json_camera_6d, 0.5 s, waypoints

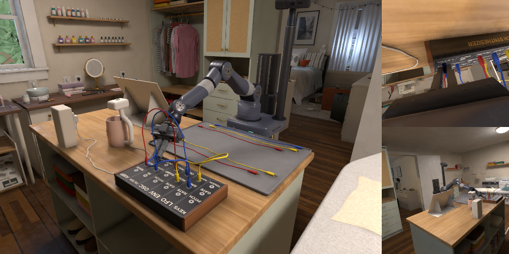R -126 105 893, -30 81 -51, 93 11 -36, 11. Base. Camera 470, -1 -94 -34
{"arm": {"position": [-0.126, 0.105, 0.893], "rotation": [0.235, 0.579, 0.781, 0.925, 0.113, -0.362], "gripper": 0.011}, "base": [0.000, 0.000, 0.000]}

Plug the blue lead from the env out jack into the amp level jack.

{"arm": {"position": [-0.126, 0.106, 0.893], "rotation": [0.235, 0.578, 0.782, 0.925, 0.113, -0.362], "gripper": 0.023}, "base": [0.000, 0.000, 0.000]}
